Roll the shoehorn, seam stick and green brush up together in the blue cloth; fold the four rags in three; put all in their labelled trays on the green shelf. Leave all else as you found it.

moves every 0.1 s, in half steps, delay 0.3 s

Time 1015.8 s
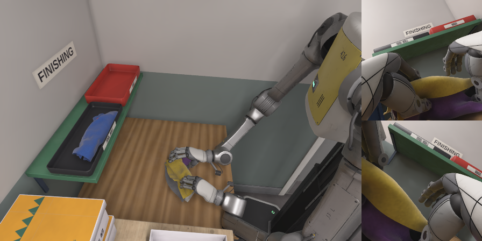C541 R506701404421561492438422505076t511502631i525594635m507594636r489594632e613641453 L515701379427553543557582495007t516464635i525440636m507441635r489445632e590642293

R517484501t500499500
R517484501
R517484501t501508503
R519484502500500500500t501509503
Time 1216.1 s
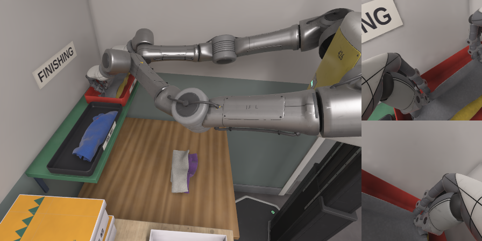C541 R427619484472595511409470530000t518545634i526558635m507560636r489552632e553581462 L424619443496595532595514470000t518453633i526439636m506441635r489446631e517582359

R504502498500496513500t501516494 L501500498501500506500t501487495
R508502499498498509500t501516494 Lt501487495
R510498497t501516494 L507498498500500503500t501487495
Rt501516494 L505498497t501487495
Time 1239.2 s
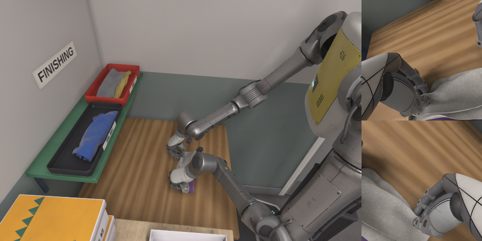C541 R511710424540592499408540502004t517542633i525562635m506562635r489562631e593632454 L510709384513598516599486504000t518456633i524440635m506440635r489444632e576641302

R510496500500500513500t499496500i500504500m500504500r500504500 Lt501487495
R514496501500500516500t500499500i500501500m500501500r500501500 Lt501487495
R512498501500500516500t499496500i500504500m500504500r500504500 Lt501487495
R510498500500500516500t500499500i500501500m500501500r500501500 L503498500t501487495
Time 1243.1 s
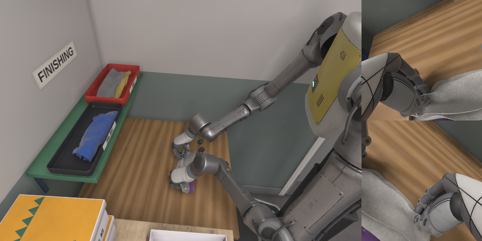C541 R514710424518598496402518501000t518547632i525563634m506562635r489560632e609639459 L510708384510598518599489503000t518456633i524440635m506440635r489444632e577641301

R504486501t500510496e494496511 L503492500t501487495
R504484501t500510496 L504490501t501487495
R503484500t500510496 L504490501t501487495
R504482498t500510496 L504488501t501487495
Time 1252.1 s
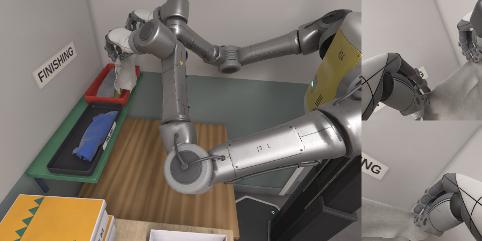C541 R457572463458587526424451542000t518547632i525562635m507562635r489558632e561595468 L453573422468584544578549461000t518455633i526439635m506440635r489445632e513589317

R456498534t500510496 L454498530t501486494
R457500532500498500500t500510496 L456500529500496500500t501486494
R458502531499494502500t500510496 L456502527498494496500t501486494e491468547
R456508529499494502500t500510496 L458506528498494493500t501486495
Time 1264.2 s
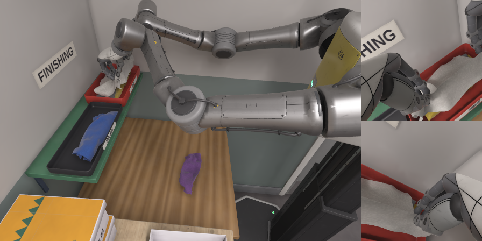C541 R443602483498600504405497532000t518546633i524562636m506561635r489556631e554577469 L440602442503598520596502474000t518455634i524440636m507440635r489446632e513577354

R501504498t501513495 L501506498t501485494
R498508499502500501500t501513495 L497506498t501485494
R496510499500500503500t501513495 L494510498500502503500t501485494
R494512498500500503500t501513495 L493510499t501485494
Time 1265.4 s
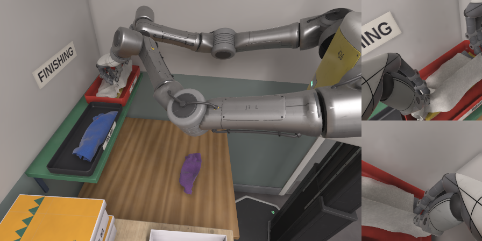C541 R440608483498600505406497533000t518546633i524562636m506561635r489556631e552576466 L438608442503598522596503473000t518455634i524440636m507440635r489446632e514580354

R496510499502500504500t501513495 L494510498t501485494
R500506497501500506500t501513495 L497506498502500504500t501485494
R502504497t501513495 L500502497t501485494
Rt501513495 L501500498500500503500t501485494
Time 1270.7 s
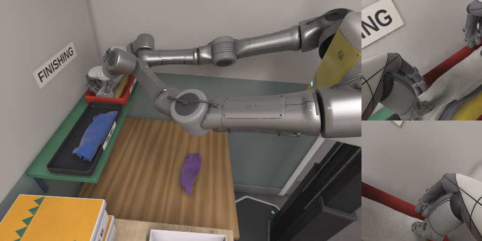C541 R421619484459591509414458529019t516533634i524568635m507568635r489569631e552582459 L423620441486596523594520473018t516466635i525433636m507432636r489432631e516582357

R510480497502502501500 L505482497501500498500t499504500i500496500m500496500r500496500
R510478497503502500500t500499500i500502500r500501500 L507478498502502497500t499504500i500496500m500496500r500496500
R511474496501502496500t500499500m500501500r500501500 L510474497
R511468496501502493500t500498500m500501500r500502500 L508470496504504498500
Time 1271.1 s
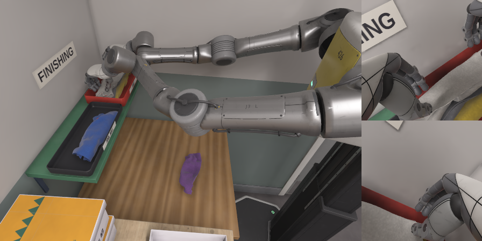C541 R421617484459591509414459529023t515531634i524570635m507570635r489570631e552581459 L423618441487596524594519473024t515469635i525429636m507429636r489429632e515581356

R514466496503502492500 L508468496505504497500
R517466495503502492500i500501500m500501500 L509466495505504497500
R519468495501502493500t500499500 L511466496502504497500
R521470493500502490500t500499500i500501500m500501500r500501500 L514472496502504497500
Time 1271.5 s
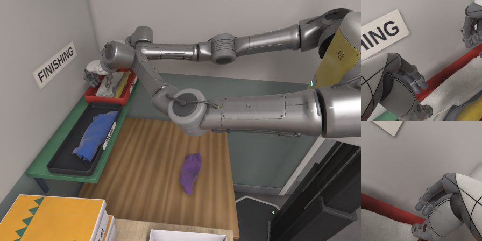C541 R422611484462592511413461530026t515530634i525572635m507572635r489572631e552580460 L424612440489596527594518472032t515473635i525425636m507425636r489425632e514580355

R522476495501502488500m500501500 L515476497505504497500
R523478493501504486500t500499500i500501500m500501500r500501500 L518482494505502497500r500499500
R527482491501504483500m500501500 L521482493504502495500
R531482489501502483500t500499500i500501500m500501500r500501500 L525482494504502495500
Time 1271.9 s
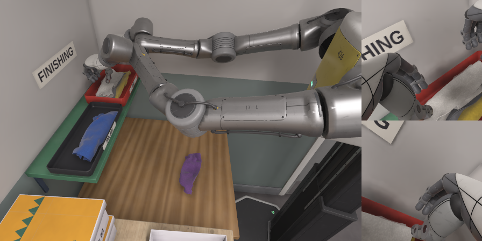C541 R425605483468594513411466531028t515529634i525573635m507573635r489573631e552579462 L426606440492595529594517470032t515473635i525425636m507425636r489425632e513578352

R539484490500502484500 L529484492504502495500
R541486489498502483500t500499500i500501500m500501500r500501500 L532488492504502495500t500501500i500499500m500499500
R543488488499502482500 L535490492504502495500
R539492490500502484500e496490505 L531492494
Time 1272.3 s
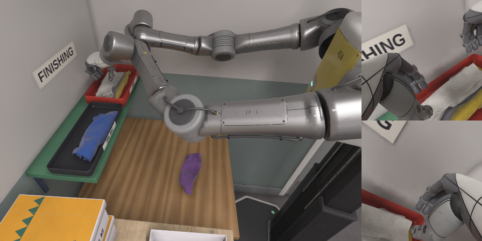C541 R430602481479597514409476532030t515528634i525574635m507574635r489574632e551577463 L430603439495594532594515469032t515474635i525425636m507425636r489424632e512579348

R523496493 L518498494501502498500
L507498498
R503500500501500498500
hold
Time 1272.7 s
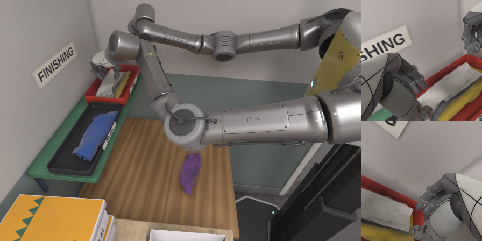C541 R438601480490598514407485534031t515527634i525574635m507575635r489575632e553579465 L436601438498594535594514469034t514474635i525425636m507424636r489424632e512583344

hold
hold
hold
L503498500
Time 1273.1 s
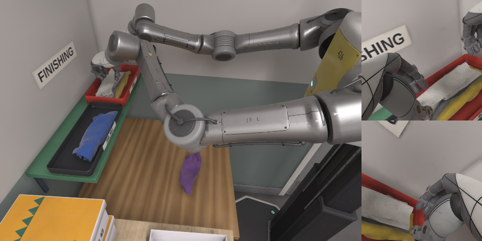C541 R438601480490598514407486534031t515527634i525574635m507575635r489575632e553578465 L435602438498594535594513468034t514474635i525425636m507424636r489424632e512583343

L502498501
hold
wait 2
R528498481502502504500 L526498483502500504500e501514473
R551498464501504508500 L548498464504502508500t500499500i500501500m500501500r500501500
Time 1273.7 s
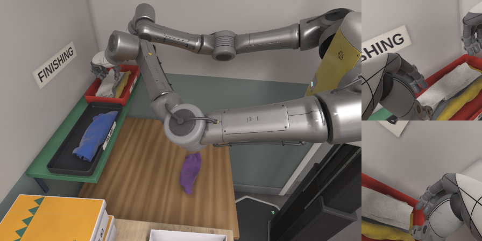C541 R438601480490598514407486534031t515527634i525574635m507575635r489575632e553578465 L435602438498594535594513468034t514474635i525425636m507424636r489424632e512583343

R563500456503506510500 L562502454504502511500
R563498456503504510500 L560500456504504511500
R560504456504504508500 L559504457503504510500
R558506459504504508500i500499500m500499500r500499500 L555506459501504508500t500499500
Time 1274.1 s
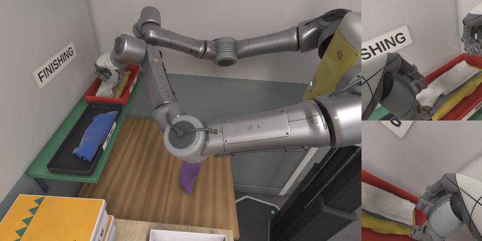C541 R444601475487598515408482536031t515527634i525574635m507575635r489575632e556586467 L441602434495593536593518468033t514474635i525425636m507425636r489424632e513587337

R557508461504506508500 L557506461503502510500
R558506459503506510500 L558506459503502510500i500501500m500501500r500501500
R559506457504504508500e531542494 L561508459503504510500
R559508457504504508500t500501500e531538494 L559508457501504508500
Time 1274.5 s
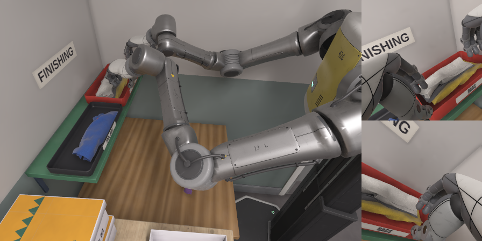C541 R456602467480596519411474538031t515527634i525574635m507574635r489575632e564599468 L453602425488592538591526466031t515473635i525425636m507425636r489425632e517596324

R558516459501500506500e531538494 L559514460501500506500
R557526461499496502500 L559524460499494502500
R555540459498494499500 L561538461497492500500e536536464
R555550459498494499500 L563548463497492500500e540538463
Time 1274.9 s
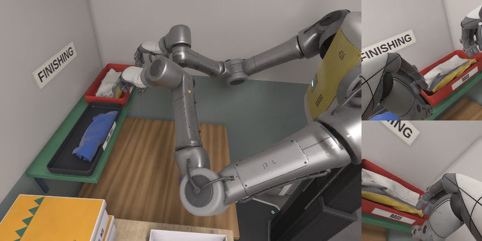C541 R466603460474594521414468540030t515527634i525574635m507574635r489574632e571609467 L463604418483590540588532465030t515473635i525426636m507426636r489426632e523604313

R556564458497494500500 L564560461497494500500
R557574461499494502500 L563568458497494500500t500499500i500501500m500501500r500501500
R557582461499494502500 L563576458497492500500
R554586461497492500500r500499500e566546494 L564582461497492500500
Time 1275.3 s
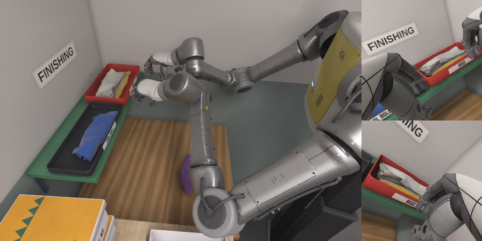C541 R479612450472594519413467537030t515528634i525574635m507574635r489574632e580619465 L476612409479590538589534470030t515473635i525426636m507426636r489426632e531612305

R553586462497492500500i500499500m500499500e568540495 L561584464497492500500
R553588465497494500500e569538493 L557584466497492500500
R554584467497494500500e567534492 L554580467497494500500
R554580467499492502500 L553578468497492500500
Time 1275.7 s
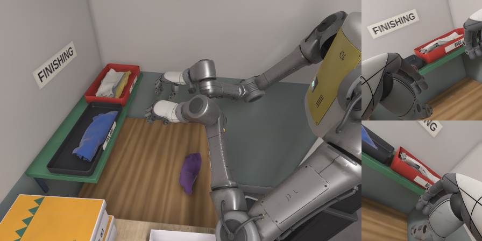C541 R488627442470594517412466533030t515528634i525574635m507574635r489574632e594630463 L487626401477590536590534474029t515472635i525427636m507427636r489427631e545623297

R554576467499492504500t500501500 L555576469499492504500e575528473
R559576467498490509500 L555578469499492507500t500499500
R560578469497490510500 L555580469500494510500
R562582470497490510500t500501500e583518502 L555582469500494510500
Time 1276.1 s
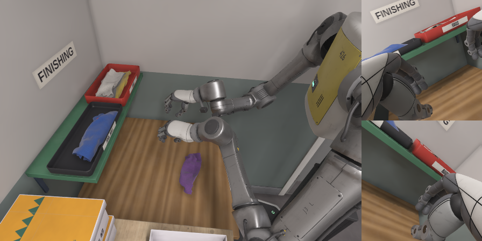C541 R500647434468594515411465528029t515528634i525573635m507573635r489573631e609638461 L500645393474591533592534479028t515472635i525427636m507427636r489427631e561631290

R563582468500490510500e580512502 L555586469500494510500e587514480
R562582470500490510500e578510498 L552588470501492508500i500501500m500501500r500501500e584510484
R561582471497490510500e575506495 L551586471503492510500e579508491
R557578473497490510500r500499500e567504496 L547582473501494511500e569508496
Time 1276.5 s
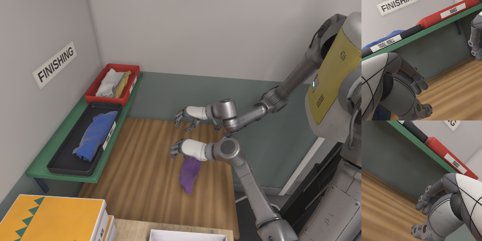C541 R513664427461591511411459523027t515529634i525573635m507573635r489573631e627643461 L511662386466589531590540483028t515471635i525427636m507427636r489427631e580636285

R553574475497490510500i500499500m500499500e557502496 L541578477500494510500e556506501
R547568479497490510500e545500498 L535572482501494508500e541506507
R536558483499490512500 L527562485501492508500e527506511
R530550485499490512500 L520554490501492508500
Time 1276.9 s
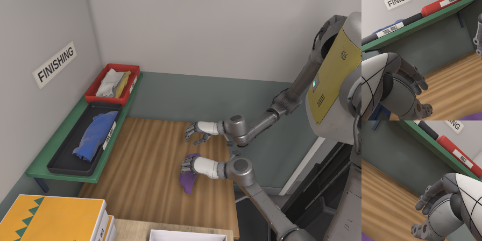C541 R524680421454588508413453517027t515530634i525573635m507573635r489573631e642644460 L520680380458586530587547488027t515471635i525428636m507428635r489428631e597638282

R523542487498490506500 L514546496502496507500
R519534489498494503500 L508540499501498506500
R515530491499496504500 L506536499500498503500
R513528490499496504500 L506532499500498503500
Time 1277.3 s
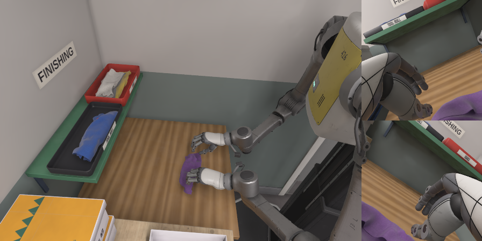C541 R531692417447584504416446511026t515530634i525572635m507572635r489572631e650644459 L525693377451582528585553493027t515471635i525428636m507428635r489428631e603640284

R512526491499496504500 L506528499500498503500
R511522493499496504500 L506524499500496503500
R508516496 L504520498500496503500
R507510498499496502500 L503516500500498503500
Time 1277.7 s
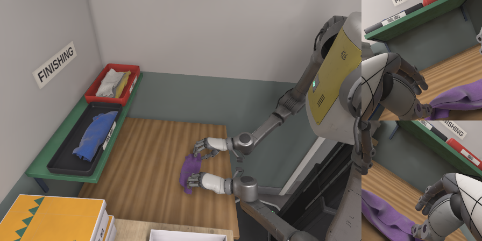C541 R534699415444583501417444509026t515530634i525572635m507572635r489572631e650644460 L526700377448581528583555495027t515471635i525428636m507428635r489428631e603641287

R504506498
hold
R501498498
hold
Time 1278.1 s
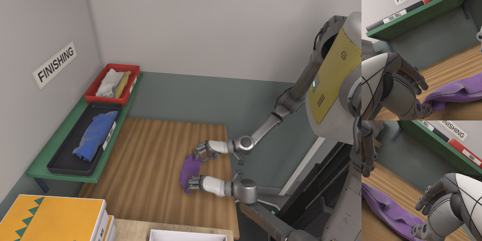C541 R535702414442582500418443508026t515530634i525572635m507572635r489572631e648644462 L527704377446580527582557497027t515471635i525428636m507428635r489428631e602642290

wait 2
R499498502 L500500500
hold
L500500500
R500500500 L500500500
hold
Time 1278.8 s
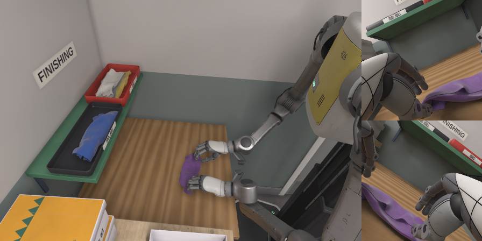C541 R535702414443582499418443507026t515530634i525572635m507572635r489572631e648644462 L526705377446580527582557497027t515471635i525428636m507428635r489428631e602642290

hold
R498500503500502503500t500499500i500501500m500501500r500501500
R495502506501504506500
R492504507501504506500
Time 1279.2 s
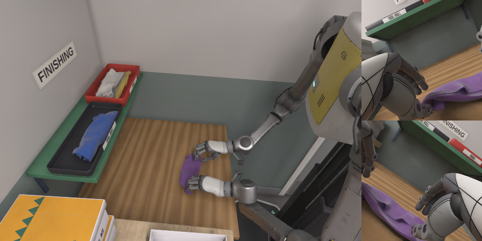C541 R535703414443582499418443507026t515530634i525572635m507572635r489572631e648644462 L526705377446580527582557497027t515471635i525428636m507428635r489428631e602642290

R492506507499502504500t500499500i500501500m500501500r500501500
R493506505499502504500
R496506505499504504500t500498500i500502500m500502500r500502500
R496506502t500499500m500501500r500501500
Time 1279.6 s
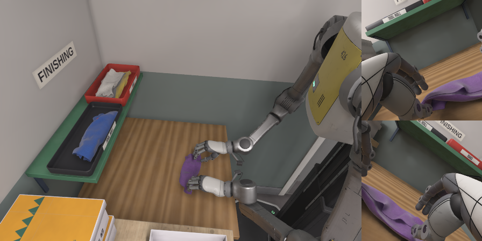C541 R534703415441580501420441508028t515529634i525572635m507573635r489573631e646644462 L526705377446580527582557497027t515471635i525428636m507428635r489428631e602642290

R496508502t500499500m500501500r500501500
R496508499t500499500
R497508500i500501500m500501500r500501500
R497506500t500499500m500501500
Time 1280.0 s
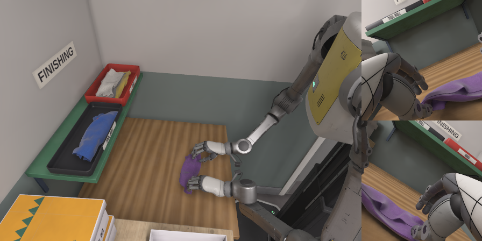C541 R532705416438579501422438511031t515527634i525574635m507574635r489575632e644644462 L526705377446580527582557497027t515471635i525428636m507428635r489428631e602642290

R497504500t500499500
R494502501
R492500501
R490498500
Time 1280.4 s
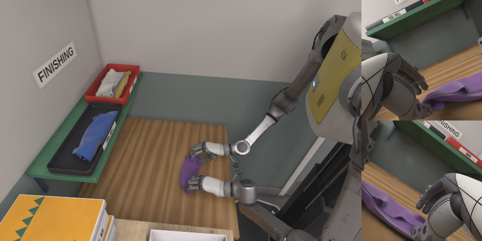C541 R531707416438579501422438511033t515526634i525575635m507575635r489576632e642644461 L526705377446580527582557497027t515471635i525428636m507428635r489428631e602642290

R490496500
R489498501
R489498501
R492498501
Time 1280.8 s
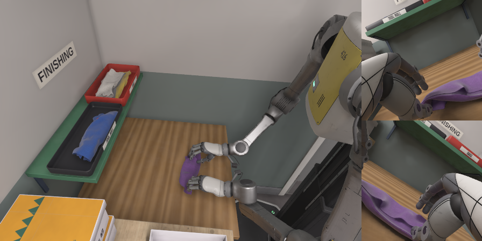C541 R529707416438579501422438511034t515526634i525575635m507575635r489576632e640644461 L526705377446580527582557497027t515471635i525428636m507428635r489428631e602642290

hold
R500498500500500503500
R502496501502500504500t500501500r500499500
R502494501501500506500i500499500m500499500
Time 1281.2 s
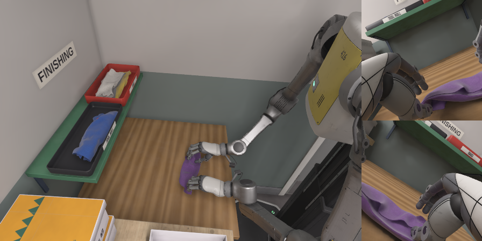C541 R526707416438579501422438511034t514526634i525575635m507575635r489576632e638644461 L526705377446580527582557497027t515471635i525428636m507428635r489428631e602642290

R503490500501500506500
R501488498501500506500t500504499i500498499r500496500
R501486498501500506500t500501500i500499500m500499500r500499500
R503486500t500504500i500498500r500497500
